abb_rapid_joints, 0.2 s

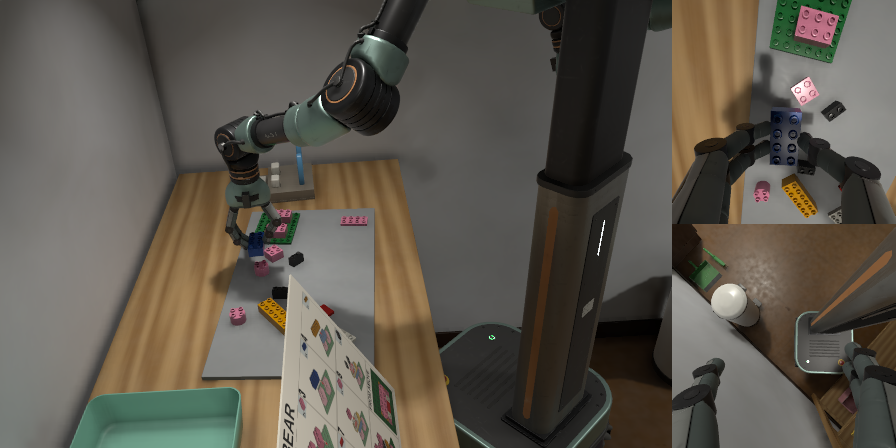R joints -58 4 140 0 -102 -91, 45 -256 204, -34 -6 -94, -7 100 -3, 126, tips 0 -75 146, 12 74 147, -12 74 147. L joints -13 44 79 47 -69 43, 328 525 94, 0 0 -100, -63 -77 0, 25, tips 0 22 144, 12 -20 146, -12 -20 146. Torso joints 902. Base. Camera -647 1112 839, 65 -54 -54, -67 -74 -7
T_ROB_R: MoveAbsJ [-57.7,4.0,140.2,0.0,-102.4,-90.8], vmax, fine, tool0;
T_ROB_R: g_MoveTo 126.1;
T_ROB_R: Set_thumb [0.0,-74.9,145.6];
T_ROB_R: Set_index [11.5,73.7,146.7];
T_ROB_R: Set_middle [-11.5,73.7,146.7];
T_ROB_L: MoveAbsJ [-13.5,44.4,79.2,46.8,-68.8,42.7], vmax, fine, tool0;
T_ROB_L: g_MoveTo 25.4;
T_ROB_L: Set_thumb [0.0,22.4,144.4];
T_ROB_L: Set_index [11.5,-20.1,146.2];
T_ROB_L: Set_middle [-11.5,-20.1,146.1];
Set_torso [902.0];
Set_base [0.0,0.0,0.0];

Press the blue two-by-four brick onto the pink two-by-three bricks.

T_ROB_R: MoveAbsJ [-57.7,4.1,140.2,0.1,-102.5,-90.7], vmax, fine, tool0;
T_ROB_L: MoveAbsJ [-5.2,34.5,78.8,35.6,-75.6,40.0], vmax, fine, tool0;
T_ROB_L: g_MoveTo 10.8;
T_ROB_L: Set_thumb [0.0,-1.6,134.4];
T_ROB_L: Set_index [11.5,-0.3,138.3];
T_ROB_L: Set_middle [-11.5,-1.0,138.8];
